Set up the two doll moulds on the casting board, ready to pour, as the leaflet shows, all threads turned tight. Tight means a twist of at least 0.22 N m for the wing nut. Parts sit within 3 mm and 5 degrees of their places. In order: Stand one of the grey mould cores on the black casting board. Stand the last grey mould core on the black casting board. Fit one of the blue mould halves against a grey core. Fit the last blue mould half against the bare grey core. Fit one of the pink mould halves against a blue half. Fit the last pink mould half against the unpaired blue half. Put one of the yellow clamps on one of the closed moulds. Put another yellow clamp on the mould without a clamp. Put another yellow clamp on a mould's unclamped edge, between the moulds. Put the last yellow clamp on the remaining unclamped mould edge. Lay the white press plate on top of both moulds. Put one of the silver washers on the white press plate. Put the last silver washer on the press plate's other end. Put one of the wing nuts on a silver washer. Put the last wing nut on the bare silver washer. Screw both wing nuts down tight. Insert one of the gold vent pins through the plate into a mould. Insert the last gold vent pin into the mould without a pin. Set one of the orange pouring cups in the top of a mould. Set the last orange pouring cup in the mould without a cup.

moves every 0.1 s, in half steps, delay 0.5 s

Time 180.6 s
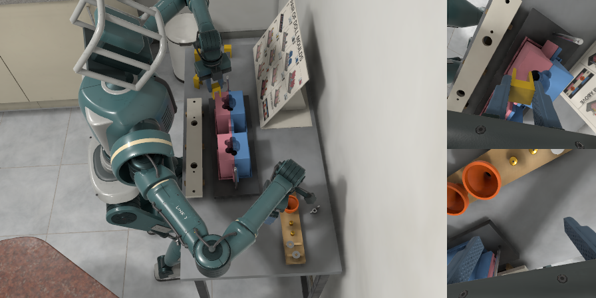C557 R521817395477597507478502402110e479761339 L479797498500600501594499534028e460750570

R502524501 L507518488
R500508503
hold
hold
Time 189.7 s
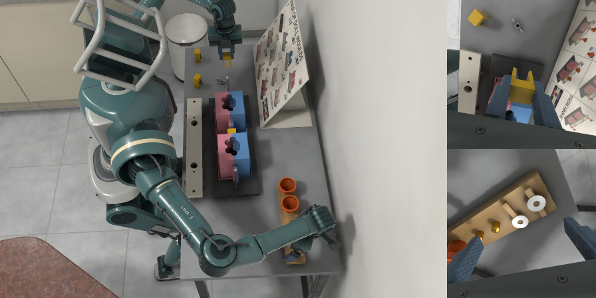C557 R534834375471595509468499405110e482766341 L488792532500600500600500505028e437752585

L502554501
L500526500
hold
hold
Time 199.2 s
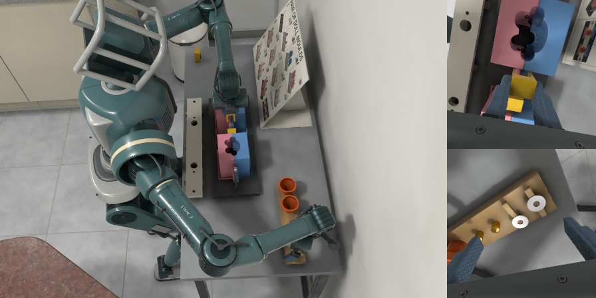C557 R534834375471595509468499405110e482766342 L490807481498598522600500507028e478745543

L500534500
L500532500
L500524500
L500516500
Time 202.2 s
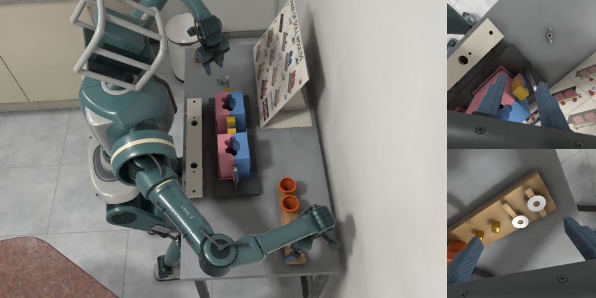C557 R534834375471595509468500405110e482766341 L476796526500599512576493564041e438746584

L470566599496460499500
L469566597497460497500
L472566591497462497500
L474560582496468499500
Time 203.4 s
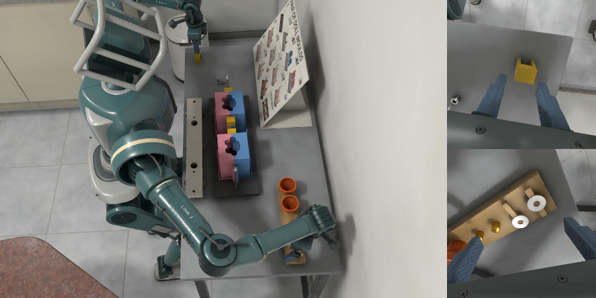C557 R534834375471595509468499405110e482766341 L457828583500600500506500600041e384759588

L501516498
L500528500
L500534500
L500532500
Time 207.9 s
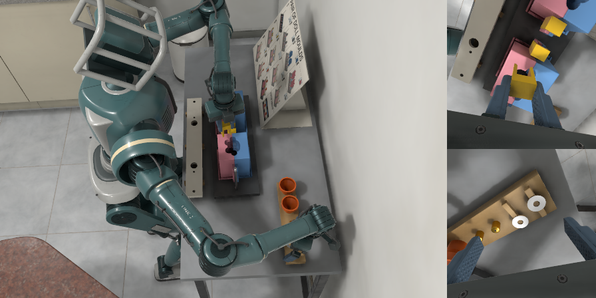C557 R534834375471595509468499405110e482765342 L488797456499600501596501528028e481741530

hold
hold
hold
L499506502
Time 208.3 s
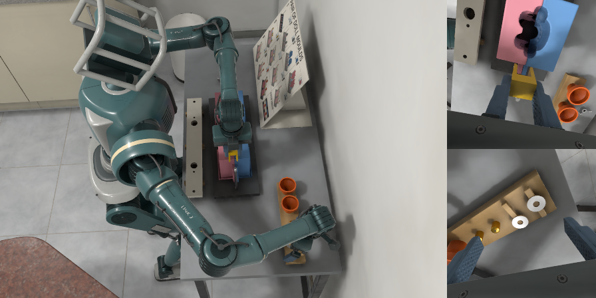C557 R534835375471595509468499405110e482765342 L492800436499600501600501508028e484744509

L499514502
L500524500
L500532500
L500530500
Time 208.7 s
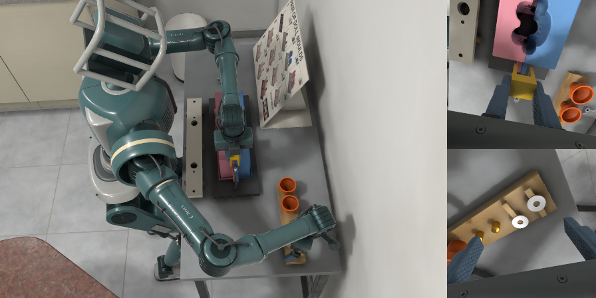C557 R534834375471595509468499405110e482765342 L493803435500600501600500507028e484746508

L500524500
L500522500
L500526500
L500532500
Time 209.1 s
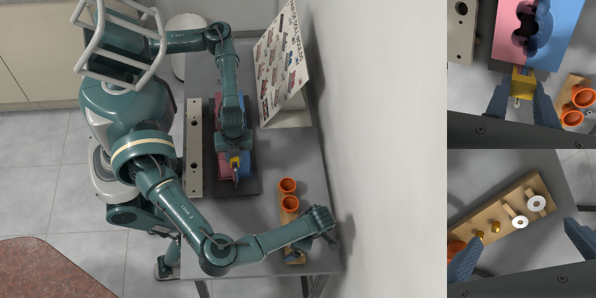C557 R534834375471595509468499405110e482765342 L493807435500600501600500507028e484747508

L500534500
L500530500
L500524500
L500516500
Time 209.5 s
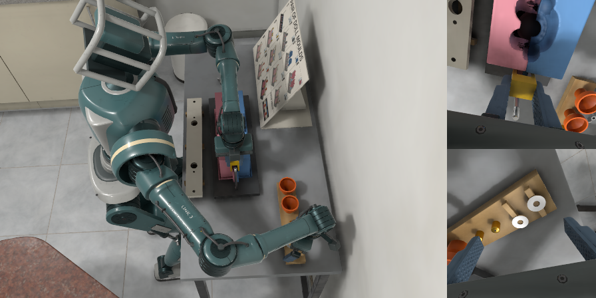C557 R534834375471595509468499405110e482765342 L493813435500600501600500507028e484751508

L500510500
hold
hold
L500504500500500500540
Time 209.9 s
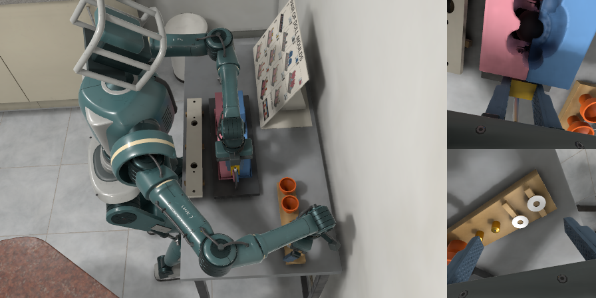C557 R534834375471595509468499405110e482765342 L493819435500600501600500507028e485753508

hold
L500502500
L500494500
L500482500
L500468500
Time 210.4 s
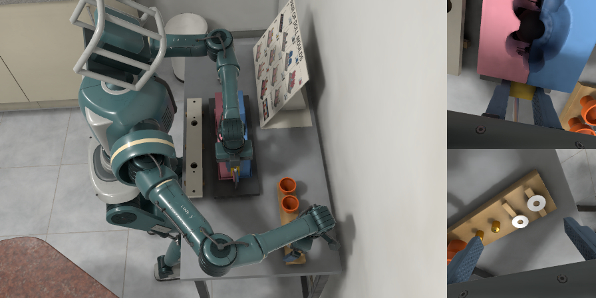C557 R534834375471595509468499405110e482765342 L493820435500600500600500507028e485754508

L496438505
L489414514
L460430542
L433466572500502500500
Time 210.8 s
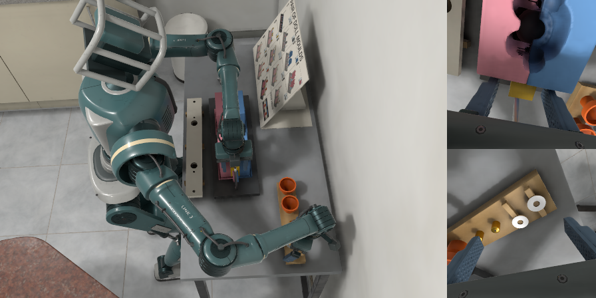C557 R534834375471595509468499405110e482765342 L493820435500600500600500507061e485754508

L418494590
L412506593502502501500
L412510593502502501500
L412514593
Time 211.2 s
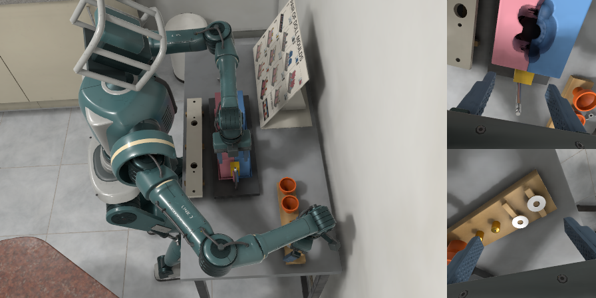C557 R534834375471595509468500405110e482765342 L491806437500600500600500507068e484748510

L415524590500502503500
L422540581500504503500e479510563
L448570553e490532534
L477592522
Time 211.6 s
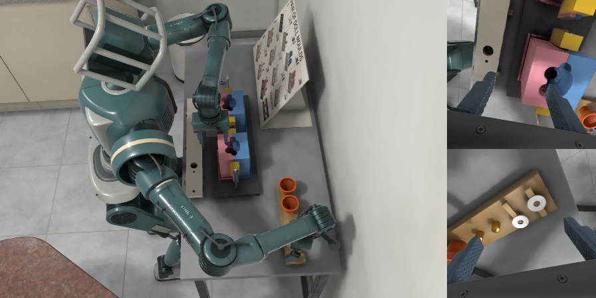C557 R534834375471595509468500405110e482765342 L474804455501600500600499506068e483744526

L493582505
L499554502
L500524500
hold
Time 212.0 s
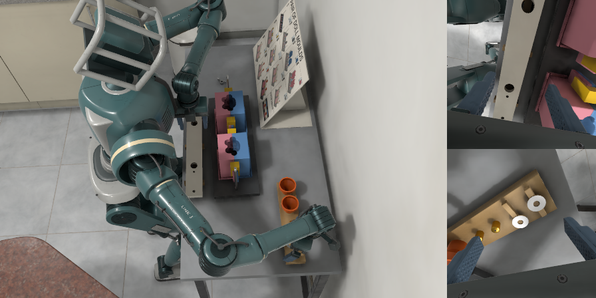C557 R534834375471595509468499405110e482765342 L458811472501600500600499503068e478745542

L500500500
hold
L500502500
L500510500
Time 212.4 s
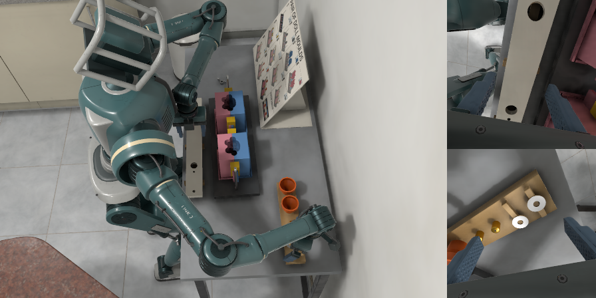C557 R534834375471595509468499405110e482765342 L456825473500600500600500504068e479755543

L500520500
L500532500
L501542498
L501548498
L500546500
L500538500
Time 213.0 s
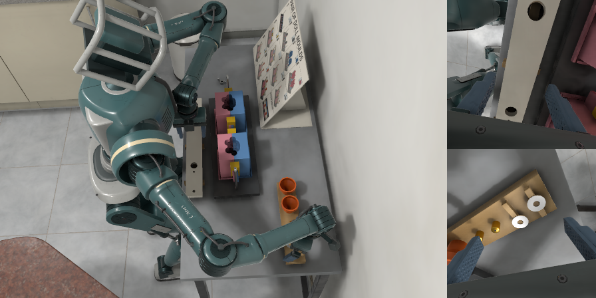C557 R534834375471595509468499405110e482765342 L456826473500600500600500503068e479756543

L500528500
L500516500
hold
L500500500
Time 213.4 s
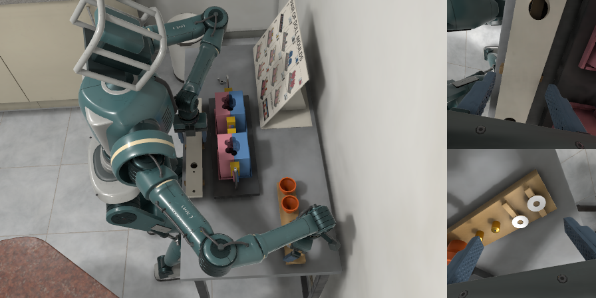C557 R534834375471595509468499405110e482765342 L456834473500600500600500504068e480761542

hold
L500498500500500500460
L500498500500500500460
L500500500500500500460
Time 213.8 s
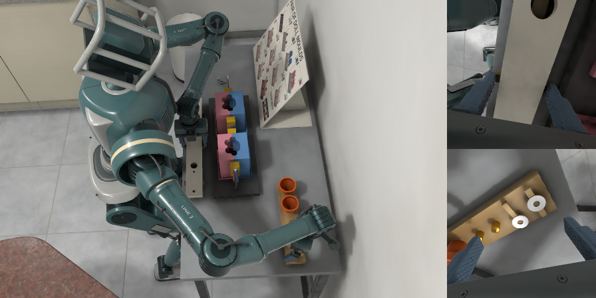C557 R534834375471595509468499405110e482765342 L456841473500600500600500504068e479765541

L500500500500500500460
L500500500500500500490
L500500500500500500490
L500500500500500500490
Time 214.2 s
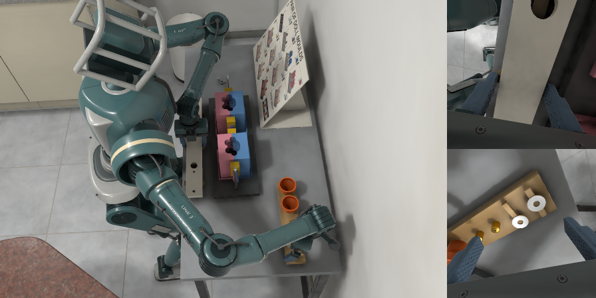C557 R534834375471595509468499405110e482765342 L456841473500600500600500504059e479765541

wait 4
L500484500
L500464500
L500430500e502448504
L501400498
L510382500
L523378501
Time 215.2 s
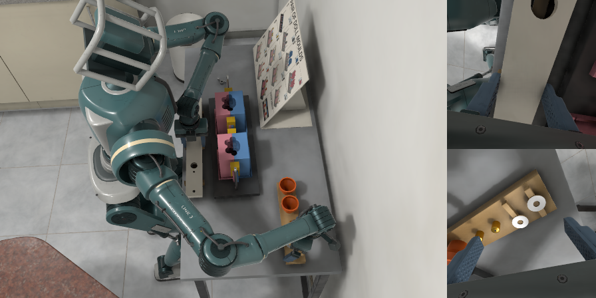C557 R534834375471595509468499405110e482765342 L456841473500600500600500504056e479765541

L546386501500498500500
L568398502
L590414504500496500500
L604436506
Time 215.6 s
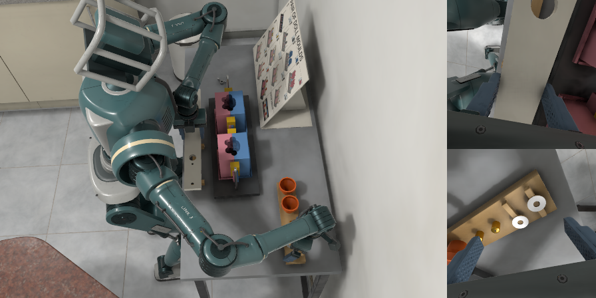C557 R534834375471595509468499405110e482766341 L457824473500600500600500503056e479756542

L607478506
L600516505501498498500
L569536505
L534534502
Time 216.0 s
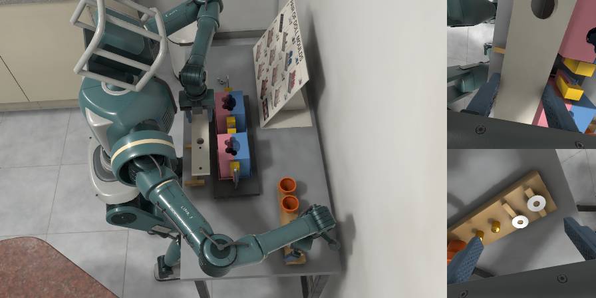C557 R534834375471595509468499405110e482766341 L470799474500600500600500505056e475741548

L510522500498498499500
hold
hold
hold
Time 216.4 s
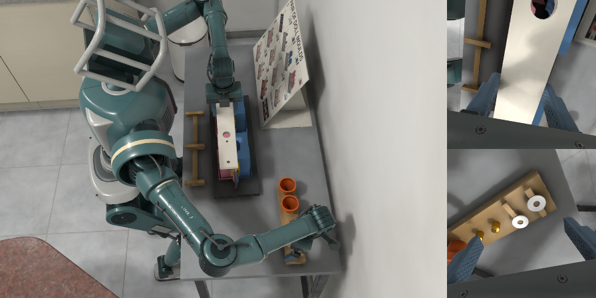C557 R534834375471595509468499405110e482766341 L488798475499600501600501506056e475743548

R500500500500500500460 L498502499
R500502500500500500460 L498504499
R500502500500500500460 L500508500
R500504500500500500460 L500508500
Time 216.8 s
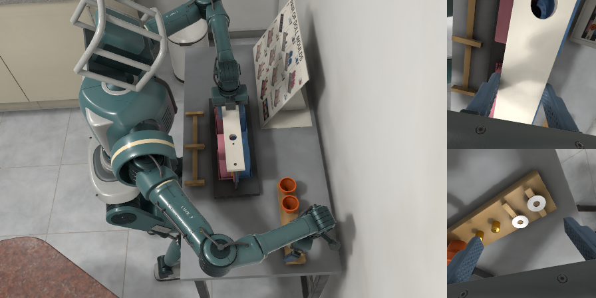C557 R534834375471595509468499405110e482766341 L491802475500600500600500507056e475746548

R500504500500500500460 L500510500
R500506500500500500460 L500510500
R499506502500500500460 L498510499
R499506502500500500468 L500510500
R500506500 L500510500
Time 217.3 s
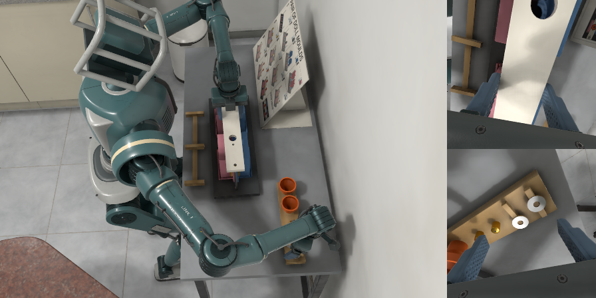C557 R534835375471595509468499405089e482766341 L491803475500600500600500507056e476746548

R500508500 L500510500e500496500
R500512500 L500506500e500496500
R500512500 L500504500
R500512500 L500504500
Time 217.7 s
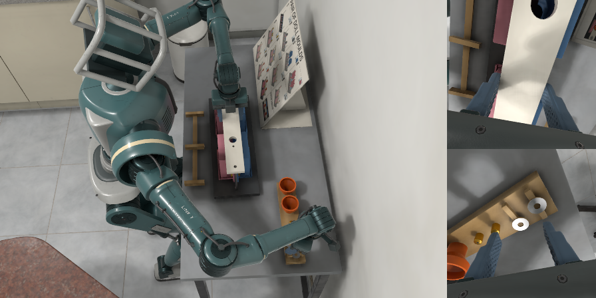C557 R534836375471595509468499405053e482766342 L491806475500600500600500507056e476747548

R500512500
R500512500 L498502499
R500510500 L498504499
R500506500 L498508499
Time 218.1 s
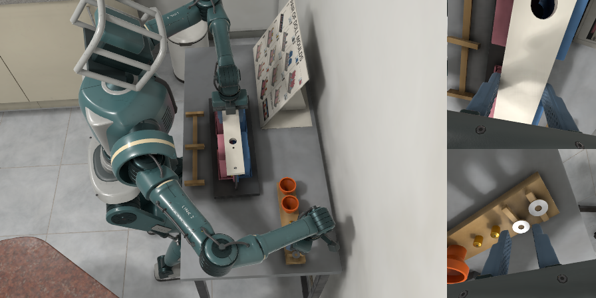C557 R534837375471595509468499405030e483766342 L491808475500600500600500507056e476747548

R500500500 L500498500
hold
hold
hold
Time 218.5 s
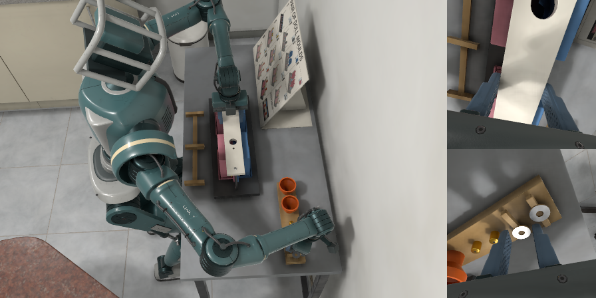C557 R534840375471595509468499405030e483767342 L491808475500600500600500507056e476748548

hold
hold
hold
hold
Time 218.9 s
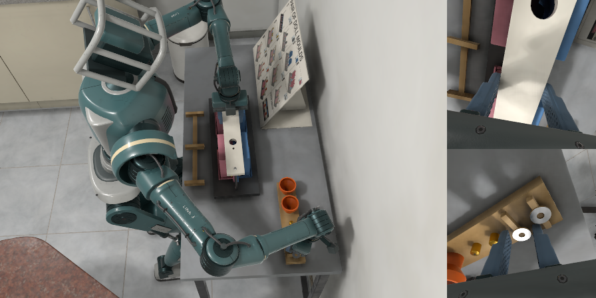C557 R534841375471595509468499405030e483767342 L491808475500600500600500507056e476748548

hold
L499500502500502500500
L499504502
L498508499
L498508499
L500508500
L500508500
L500508500
L500506500
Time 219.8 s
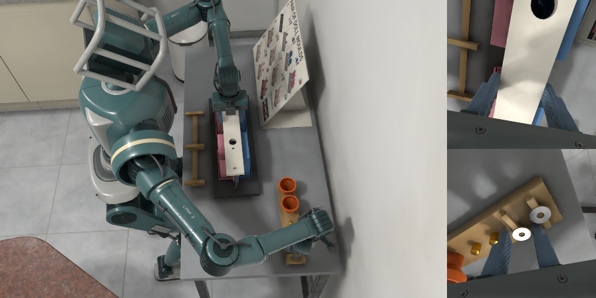C557 R534841375471595509468499405030e483767342 L491809475500600500600500506056e476748548

hold
hold
hold
R500502500
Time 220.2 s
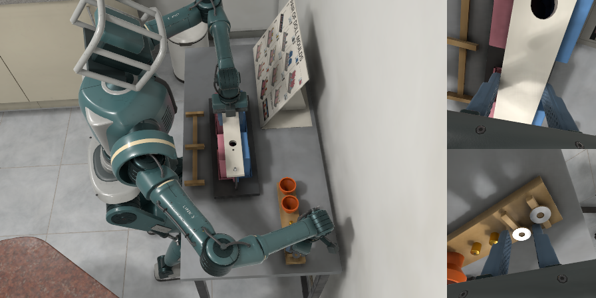C557 R534841375471595509468499405030e483767342 L491811475500600500600500506056e476749548

hold
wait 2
L500498500
hold
hold
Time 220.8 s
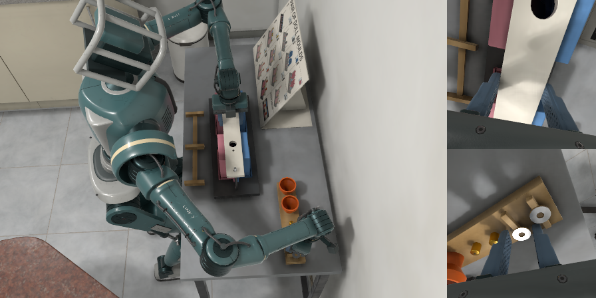C557 R534841375471595509468499405030e483767342 L491811475500600500600500506056e476750548

hold
R500500500500500500470 L500500500500500500510
hold
hold
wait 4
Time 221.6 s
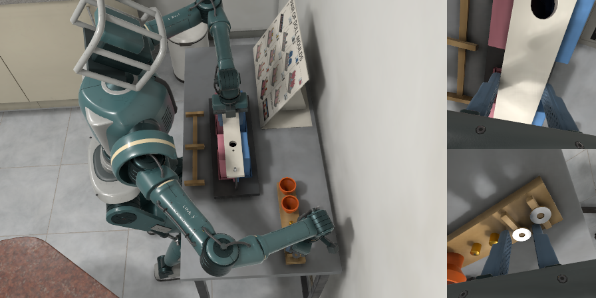C557 R534841375471595509468499405025e483767342 L491811475500600500600500506060e476750548

hold
R500482500 L500486500
R499460502 L499468504
R498426506 L500446528500492500500
R493404518500502500500 L500436557500482500500
R482412556498510499500 L500450594500472500500
R468438595498518499500 L498476618500464500500
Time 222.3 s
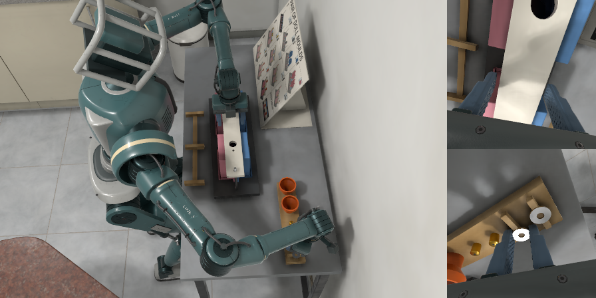C557 R534841375470595509468499405021e483767342 L490811475500600500600500506066e476750548

R460460620498522499500 L499492629502460501500
R461468626498522499500 L500496632502460501500
R461472626500522500500e534492528 L500496632502460501500e404504579
R459472625500524500500 L499500629500460500500
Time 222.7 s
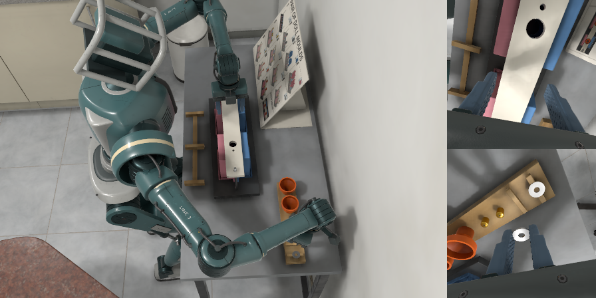C557 R533825378471595510467500406021e481764341 L490800483500600500599500514066e473745553

R458472626500524500500 L500502632500460500500
R459474627500524500500 L500506632502460501500
R461476626500524500500 L501508631503462500500
R461476626503524500500 L499512629503462500500
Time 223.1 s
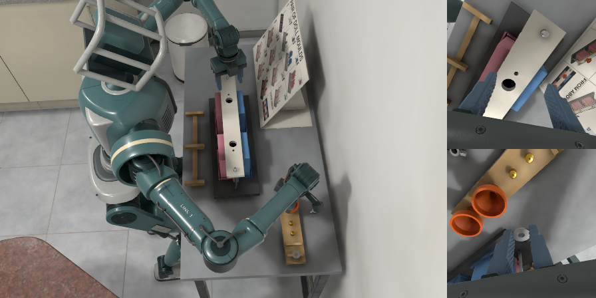C557 R525816402475596512453499412021e484762343 L490798510500600500591500542066e456746573

R461478626503524500500e551490576 L498514631500460500500
R462478627501524498500e551484586 L499514629500460500500
R462480627500524500500e547484596 L500514625501462498500
R461484629502524501500 L499514614503466500500
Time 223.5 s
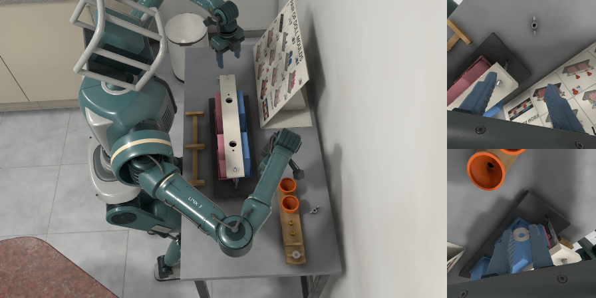C557 R517810429477596516439499421021e493761352 L490799537499600499575501566066e436748585

R461484629502524501500 L499510585502474501500
R464486628503524500500 L502508554502484501500
R464486628503524500500 L502504525501492498500
R462488627503524500500
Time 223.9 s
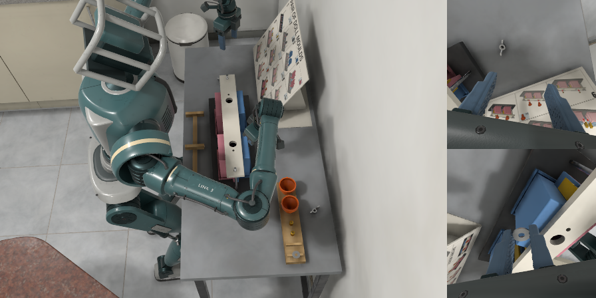C557 R508806455482596520426500432021e504759368 L489802564500600499554501584066e421752590

R461488629503524500500
R464488628504524501500
R465492624503522503500
R467498613502520501500
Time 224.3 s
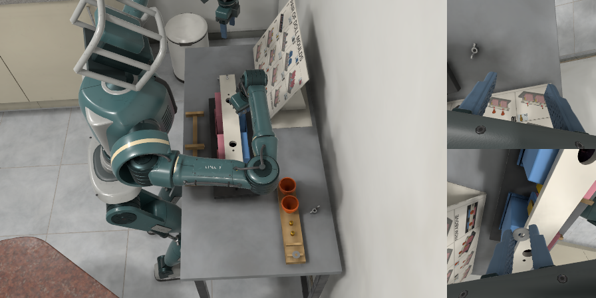C557 R501803482485596523416500446021e511757392 L489804580499600499539501592066e416754591

R477512577503514500500
R491524539503508500500
R501520514
hold
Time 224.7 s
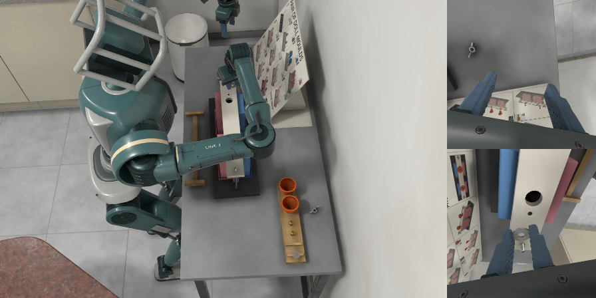C557 R492800509489596527408500460021e511754417 L489804581500600500538500592066e415754591

hold
hold
hold
hold
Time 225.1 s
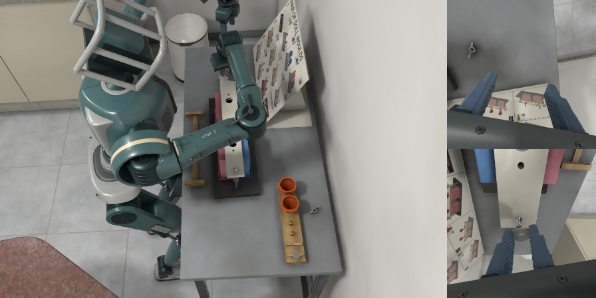C557 R488803523491595529405501469021e506754433 L489804580500600500538500592066e415754591

hold
R501502498
R501504498
R501508498
R502508501501502498500
R502506501
R500506500500500500500
